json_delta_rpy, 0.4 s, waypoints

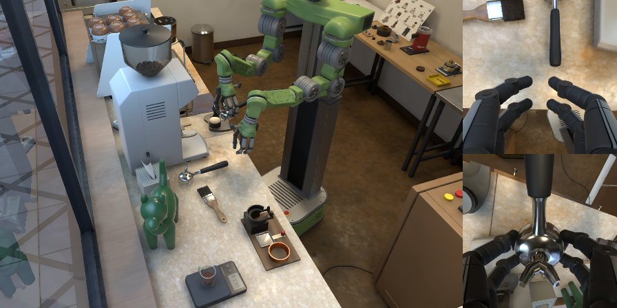R 513 -40 199, 14 24 -96, 0 97 24, 54, tips 20 -35 146, 18 35 146, -18 34 146, -18 -35 146. L 595 152 146, 24 -9 -97, -34 -94 0, 21, tips 18 19 146, 18 -18 147, -18 -18 147, -18 18 147. Base. Camera 1545 1163 1321, -50 -56 -66, -76 65 2

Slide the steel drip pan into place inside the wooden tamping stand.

{"right": {"position": {"x": -0.8, "y": -0.2, "z": 1.7}, "rotation": {"roll": -0.2, "pitch": 0.3, "yaw": 0.0}, "grip": 0.31, "thumb": {"thumb_x": -1.5, "thumb_y": 31.9, "thumb_z": -10.4}, "index": {"index_x": 0.0, "index_y": -44.8, "index_z": -18.7}, "middle": {"middle_x": 0.0, "middle_y": -44.1, "middle_z": -18.6}, "ring": {"ring_x": 0.0, "ring_y": 44.9, "ring_z": -17.6}}, "left": {"position": {"x": -0.7, "y": -0.1, "z": 0.4}, "rotation": {"roll": -0.1, "pitch": -0.2, "yaw": 0.0}, "thumb": {"thumb_x": 0.0, "thumb_y": 0.4, "thumb_z": 0.4}, "index": {"index_x": 0.0, "index_y": -0.8, "index_z": -0.5}, "middle": {"middle_x": 0.0, "middle_y": -0.8, "middle_z": -0.5}, "ring": {"ring_x": 0.0, "ring_y": 0.8, "ring_z": -0.5}}, "base": {"forward": 38.1, "left": 100.0, "turn_left": -0.3}}
